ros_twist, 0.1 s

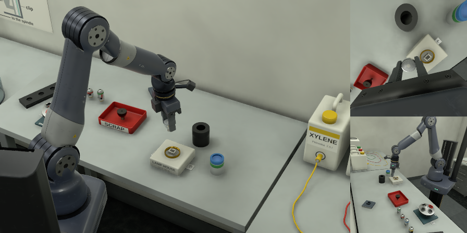R 385 -265 955, 5 -5 -100, -80 -60 -1, 34. Base. Camera -1058 -537 2150, 77 13 -62, 15 -99 -3

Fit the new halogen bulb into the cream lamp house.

twist: {linear: {x: -0.163, y: -0.044, z: -0.040}, angular: {x: 0.03, y: -0.04, z: -0.51}}
gripper: {position: 0.029}
cmd_vel: {linear: {x: 0.000, y: 0.000}, angular: {z: 0.00}}
